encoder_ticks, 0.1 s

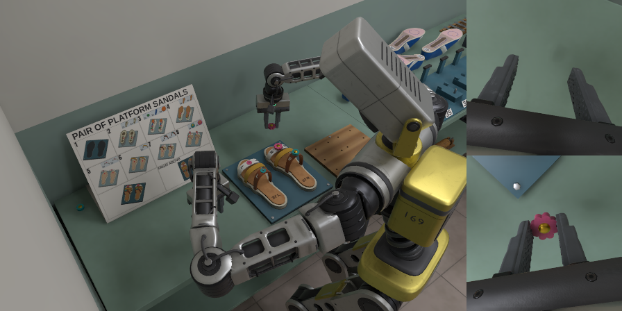R joints 87 33 -95 79 -91 83 -88, 522 -172 74, 0 0 -100, 71 71 0, 27. L joints 65 63 -64 113 81 -98 38, 400 280 100, 0 0 -100, 18 98 0, 56. Torso joints 376. Base. Camera -152 787 1060, 48 -53 -70, -76 -65 -3
3042,2420,968,2950,1012,2996,1043,27,2791,2760,1316,3338,2970,937,2476,56,376,0,0,2048

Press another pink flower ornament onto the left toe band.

3047,2349,974,2975,1009,3008,1110,0,2791,2760,1316,3339,2970,938,2476,56,376,0,0,2048
